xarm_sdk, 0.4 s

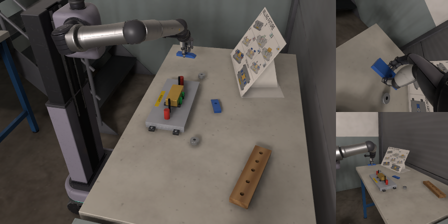R 468 208 988, 1 0 -100, 20 98 0, 24, tips 12 19 104, 21 56 105, 6 57 105, -8 34 49. Base. Camera 749 -1165 1700, -21 76 -61, 97 24 -4
arm.set_servo_cartesian([468.4, 207.5, 988.0, 179.9, 0.5, 168.7])
arm.set_gripper_position(258)
arm.move_thumb(12.3, 19.3, 104.4)
arm.move_index(20.7, 56.0, 105.4)
arm.move_middle(5.8, 56.7, 105.0)
arm.move_ring(-8.4, 34.3, 48.7)
base.move(0.0, 0.0, 0.0)

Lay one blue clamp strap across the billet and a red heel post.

arm.set_servo_cartesian([471.7, 159.6, 1019.1, 179.9, 0.1, 148.9])
arm.set_gripper_position(104)
arm.move_thumb(14.5, 42.3, 97.3)
arm.move_index(18.7, 42.7, 101.5)
arm.move_middle(4.6, 46.6, 101.4)
arm.move_ring(-8.4, 36.0, 46.6)
base.move(0.1, 0.1, 0.0)
